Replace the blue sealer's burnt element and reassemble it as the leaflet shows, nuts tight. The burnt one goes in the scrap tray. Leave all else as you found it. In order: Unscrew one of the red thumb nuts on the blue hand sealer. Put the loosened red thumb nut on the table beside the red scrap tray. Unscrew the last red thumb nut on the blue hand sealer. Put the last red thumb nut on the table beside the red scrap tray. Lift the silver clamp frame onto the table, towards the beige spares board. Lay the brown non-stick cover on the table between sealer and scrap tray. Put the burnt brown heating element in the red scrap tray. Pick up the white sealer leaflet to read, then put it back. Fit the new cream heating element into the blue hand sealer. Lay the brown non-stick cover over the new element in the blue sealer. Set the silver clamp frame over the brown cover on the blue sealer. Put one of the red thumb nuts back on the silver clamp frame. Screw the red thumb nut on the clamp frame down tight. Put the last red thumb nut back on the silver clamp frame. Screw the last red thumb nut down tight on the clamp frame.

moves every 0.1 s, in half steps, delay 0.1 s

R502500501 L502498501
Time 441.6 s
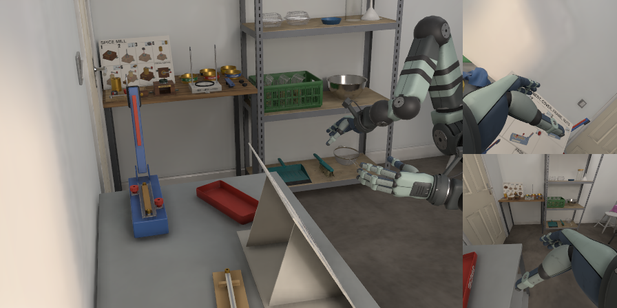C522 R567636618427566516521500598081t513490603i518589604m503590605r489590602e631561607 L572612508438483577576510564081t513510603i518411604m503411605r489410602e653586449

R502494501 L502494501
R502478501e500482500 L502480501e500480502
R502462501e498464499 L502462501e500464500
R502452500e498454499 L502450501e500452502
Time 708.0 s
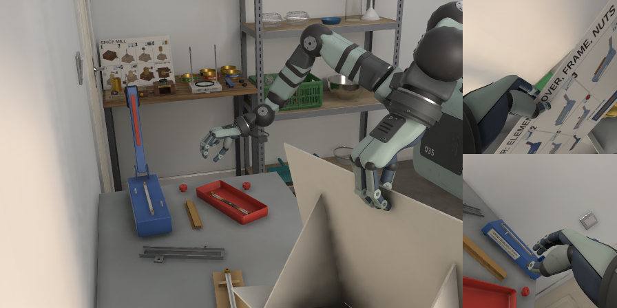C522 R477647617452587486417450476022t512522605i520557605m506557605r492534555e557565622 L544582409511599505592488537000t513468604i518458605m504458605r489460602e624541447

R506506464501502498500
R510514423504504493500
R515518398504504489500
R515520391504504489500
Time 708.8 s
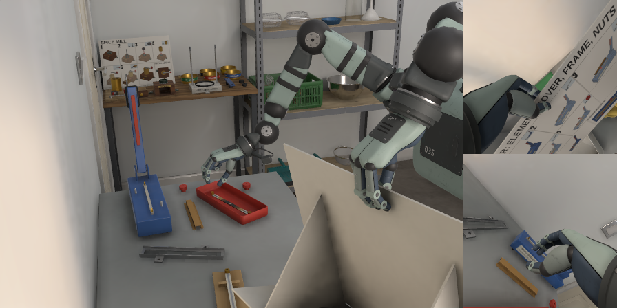C522 R480655584462592492410461478022t512522605i520557605m506557605r492534555e552559601 L544582409511599505592488537000t513468604i518458605m504458605r489460602e624541447

R514520396504504489500
R514520396504504489500
R514522396503504487500
R514522396503504487500
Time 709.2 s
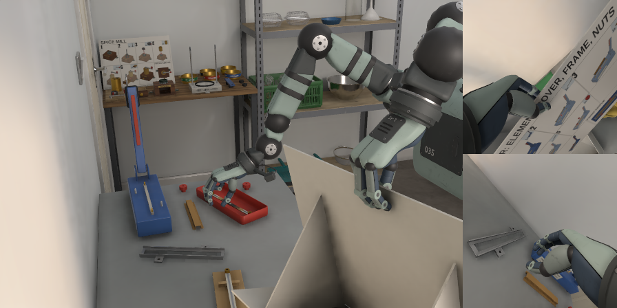C522 R483660561470595495407470480022t512522605i520557605m506557605r492534555e551559584 L544582409511599505592488537000t513468604i518458605m504458604r489461601e624541447

R515522398504504489500
R515522398502504489500
R514522396502504489500
R512522396504504489500
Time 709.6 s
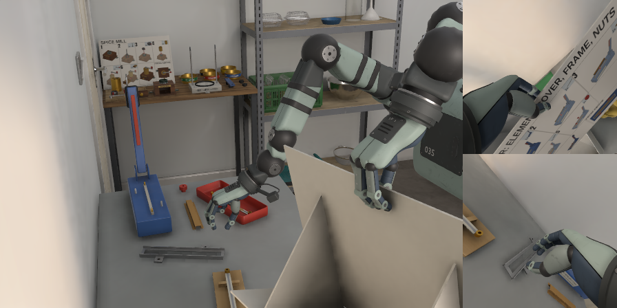C522 R486665539479598497404479483022t512522605i520557605m506557605r492534555e551563568 L544582409511599505592488537000t513468604i518458605m504458604r489461601e624541447

R512522396504504489500
R515522398501504487500
R514522396501504487500
R514520396502504489500e504564450
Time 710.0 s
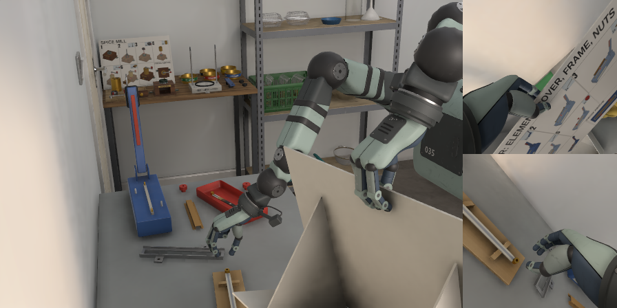C522 R489671516488599499402488486022t512522605i520557605m506557605r492534555e553571554 L544582409511599505592488537000t513468604i518458605m504458604r489461601e624541447

R514518396502502489500e502574456
R511516401502504489500e511582452
R508510432
R506502474500500498500
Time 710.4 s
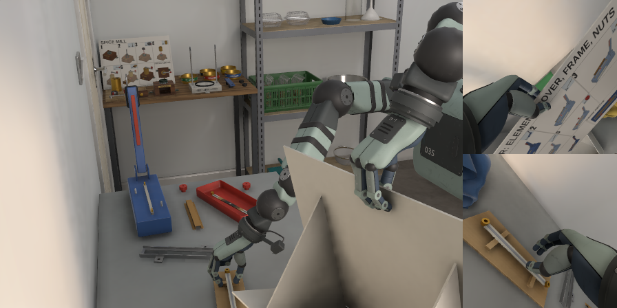C522 R492675494497600500401497489022t512522605i520557605m506557605r492534555e554585543 L544582409511599505592488537000t513468604i518458605m504458604r489461601e624541447

hold
hold
hold
hold
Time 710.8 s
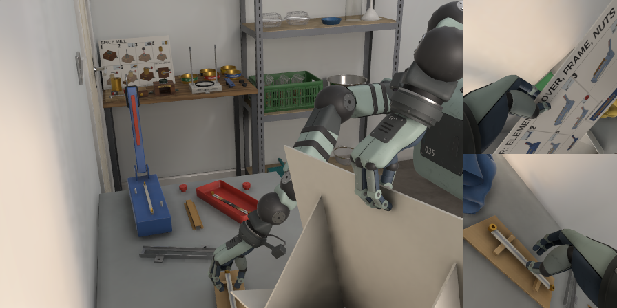C522 R492675493497600500401497489022t512522605i520557605m506557605r492534555e555588541 L544582409511599505592488537000t513468604i518458605m504458604r489461601e624541447

hold
R501498504 Lt501474487i498518491m500499500
R501498506
hold
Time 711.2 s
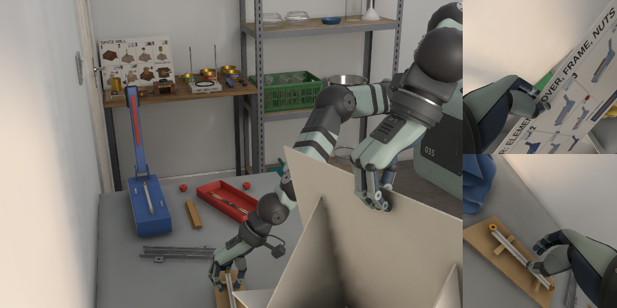C522 R492675493497600500401497489022t512522605i520557605m506557605r492534555e555588541 L544582409511599505592488537000t513468604i518458605m504457604r489461601e624541447

Li498518490m500505497r502505497
hold
R503502503
R507514502 Lm500502499r501504498
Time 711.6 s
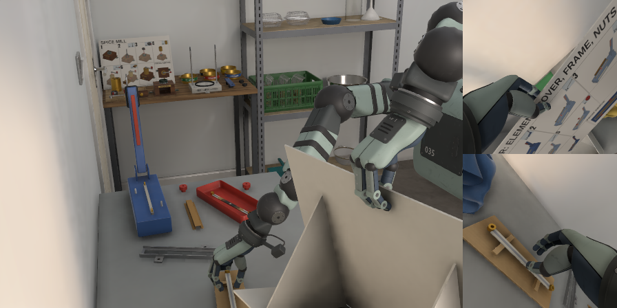C522 R492675493497600500401497489022t512522605i520557605m506557605r492534555e555588541 L544582409511599505592488537000t513468604i518458605m503458603r490460601e624541447

R507524504
R505526503
R503522503
R503514503
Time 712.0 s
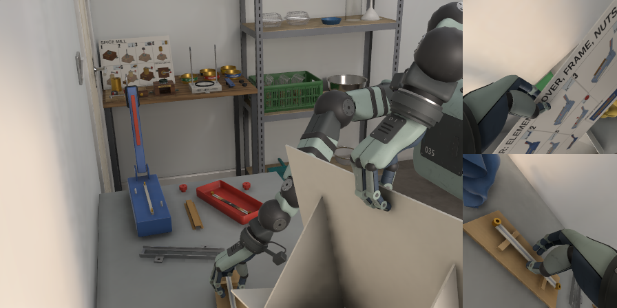C522 R492680493497600500401497489022t512522605i520557605m506557605r492534555e555591541 L544582409511599505592488537000t512468604i518458605m503458603r490460601e624541447

R503506503
hold
hold
R503500503498502499500
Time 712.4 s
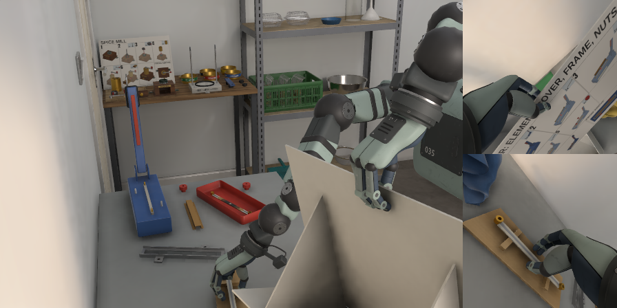C522 R492681493497600500401497489022t512522605i520557605m506557605r492534555e555592540 L544582409511599505592488537000t512468604i518458605m503458603r490460601e624541447

R503502503
R501502506 Lm501503498r501503498
hold
hold
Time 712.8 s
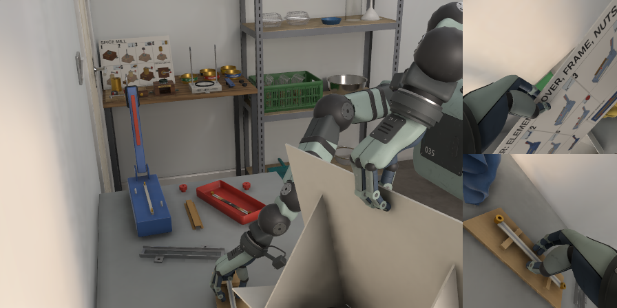C522 R492682494497600499401497490022t512522605i520557605m506557605r492534555e555593541 L544582409511599505592488537000t512468604i518458605m504458603r490460601e624541447

hold
Rt500505500i500496500m500496500 Li498517491r500502499
Rt500507500i500495500m500495500
Ri500495500m500494500
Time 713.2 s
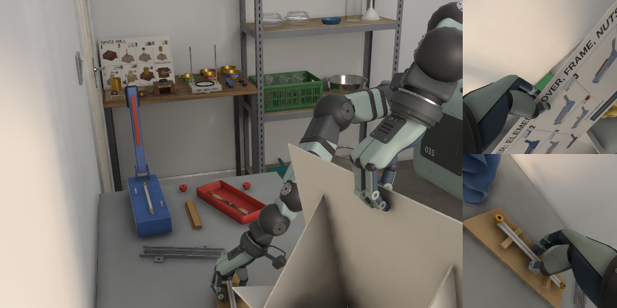C522 R492682494497600499401497490018t512524605i520555605m506555606r492534555e555593541 L544582409511599505592488537000t512468604i518458605m504458603r490459601e624541447

Rt500506500i500494500m500494500
Rt500506500i500494500m500494500
Rt500501500i500494500m500499500
Rt501506498i499498499m499498498
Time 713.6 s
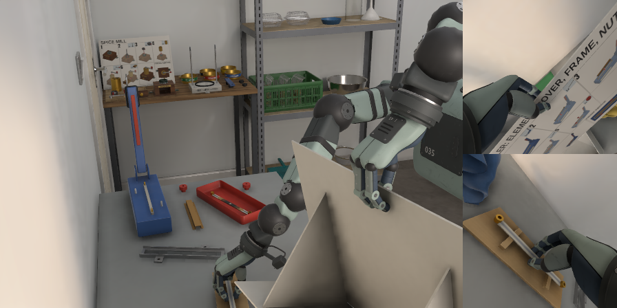C522 R492682494497600499401497490009t512528606i520549606m506550606r492534555e555593541 L544582409511599505592488537000t512468604i518458605m504458603r490458602e624541447

Rt501511496i499497498m499496497r500500498
Rt501512496
Ri499496498r500500497
Ri499495498m500495498
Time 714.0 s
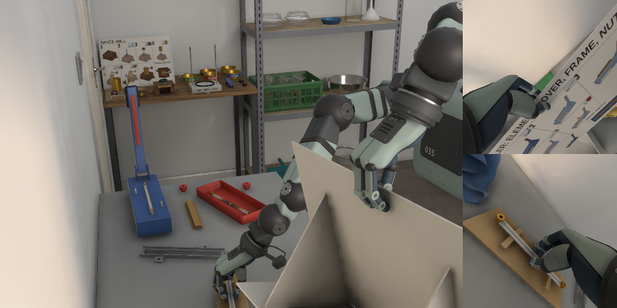C522 R492682494497600499401497490008t513530605i520550606m505550605r492534554e555593541 L544582409511599505592488537000t512468604i518458605m504458603r490458602e624541447

Rt501509497r500500498
hold
R502496501r500500498
R502494501
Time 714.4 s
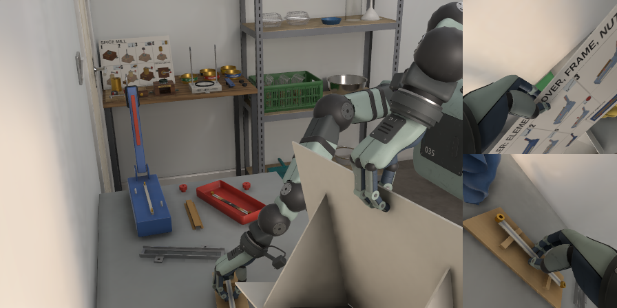C522 R492682494497600499401497490008t513529605i520550605m506550605r492534551e555593541 L544582409511599505592488537000t512468604i518458605m504458603r490458602e624541447

R503490503r500500498
R501488504
R501486504r500501498 Lt503474487m500504498r500504498
R503484503
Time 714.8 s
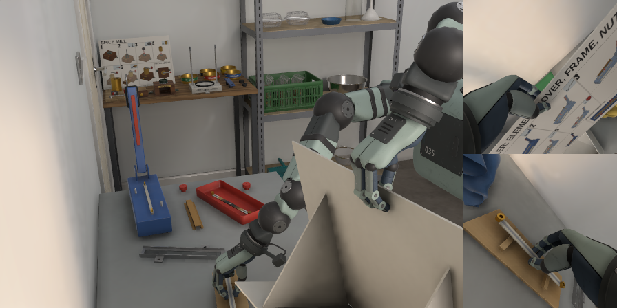C522 R492680493497600499401497490008t513529605i520550605m506550605r492534549e555592541 L544582409511599505592488537000t512468604i518458605m504458603r490458602e624541447

R503482503
R501480504
R501482504t500510497r500501499
hold
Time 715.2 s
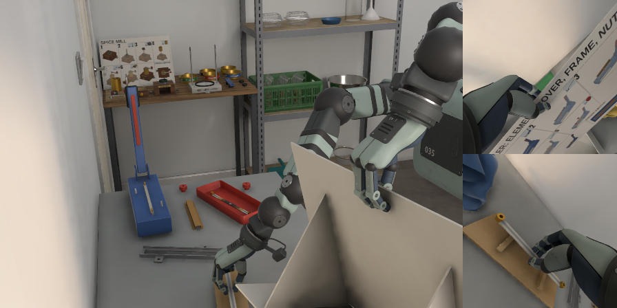C522 R492677493497600499401497490008t513529605i520550605m506550605r492535548e555589541 L544582409511599505592488537000t512468604i518458605m504458603r489459601e624541447

hold
hold
R499464521500506500500
R496434542500510500500
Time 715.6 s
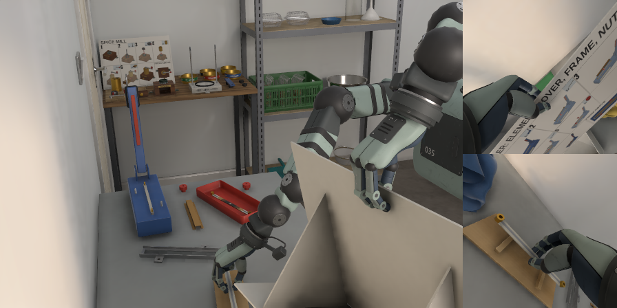C522 R493676494498600499401498490008t512529605i520550605m506550605r492536547e555588541 L544582409511599505592488537000t512468604i518458605m504458603r489459601e624541447

R492436570500512500500
R491464593500512498500 L504496509
R488478604500514498500 L500498525500502500500
R486484606500512498500 L498498542
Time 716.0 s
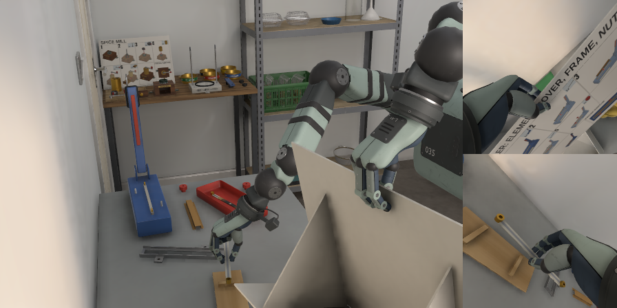C522 R490665509498600500400498499008t512529605i520550605m506550605r492536547e553575550 L545582409511599505592488537000t512468604i518458605m504458603r489459601e624541447

R486486606500512500500 L497498556500504500500
R486486606500512500500 L499498566500504500500
R488486606500512498500 L500500576500506502500
R488486606501512498500 L498500585502506501500
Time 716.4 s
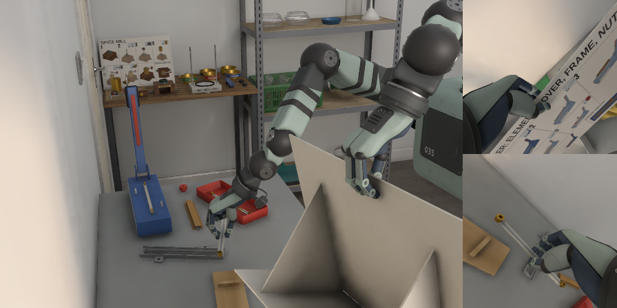C522 R487663531498600500400498508008t512529605i520550605m506550605r492536547e550568564 L544582421511599505593488535000t512468604i518458605m504458603r489459601e628539449

R488486606500512500500 L496500587502506500500
R486488604500512500500 L496500587500506500500
R486488606500512500500 L496500587500506500500
R486486604500512500500 L496500587502506500500e494496510
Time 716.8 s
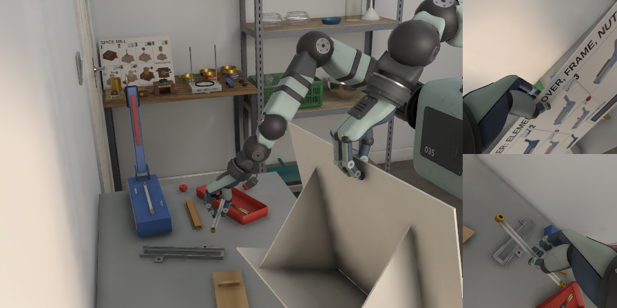C522 R484660553498600500401498516008t512529605i520550605m506550605r492536547e549563577 L543583439511599505595488530000t512468604i518458605m504458603r489459601e631537451

R488486604500512498500 L496500587502506500500
R488488604501510498500 L496500585502506501500
R488486604500510500500 L496500585500508502500
R488486604500512500500 L498500587500508500500
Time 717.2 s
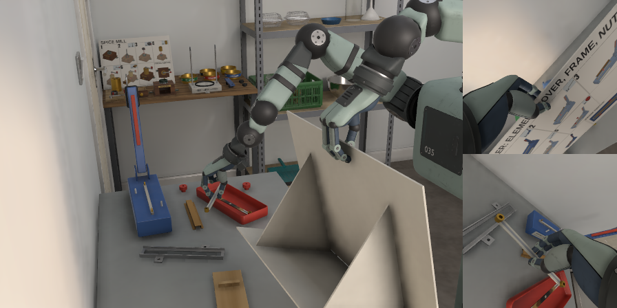C522 R481657575499600501403499524008t512529605i520550605m506550605r492536547e550560591 L542584457511599506596488526000t512468604i518458605m504458603r489459601e630535454

R487486602500512500500e506504560 L498500587500506500500
R485486602500512500500 L498500585502506500500
R486488604500512500500 L497502583502506500500
R487486602500512500500 L497502583502506501500
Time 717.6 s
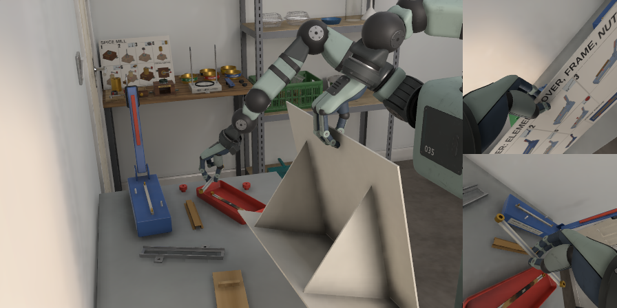C522 R478655597499600500405499532008t512529605i520550605m506550605r492536547e552560604 L541584475511599505597488521000t512468604i518458605m504458603r489459601e628533460

R489486601500512500500 L497502583500506502500
R490486595502510500500 L497500583500506500500
R494490559502506500500 L497500583502506500500
L497502583502506501500
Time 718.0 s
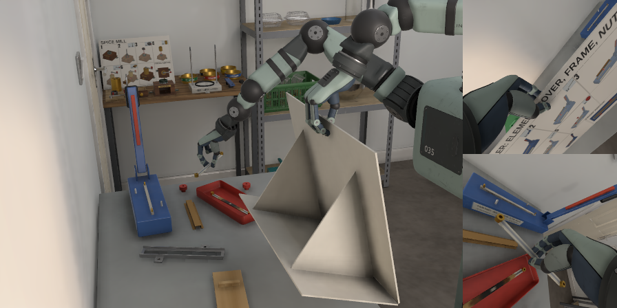C522 R475652618500600500408500540008t512529605i520550605m506550605r492536547e555561614 L540585493511599505598488517000t512468604i518458605m504458603r489459601e625532467

R504498499 L497506581502506501500
L498508579502506500500
L498518579500506500500
L497530575500506502500
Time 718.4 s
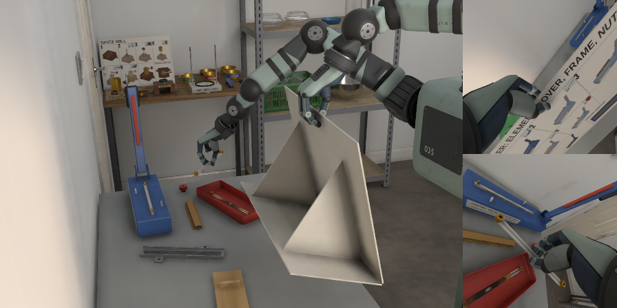C522 R475652618500600501408500540008t512529605i520550605m506550605r492536547e555562614 L539587511512599506598488513000t512468604i518458605m504458603r489459601e621531475

L496548561
L494560545t504474487m500504497e459520516
L497562530
L499554521
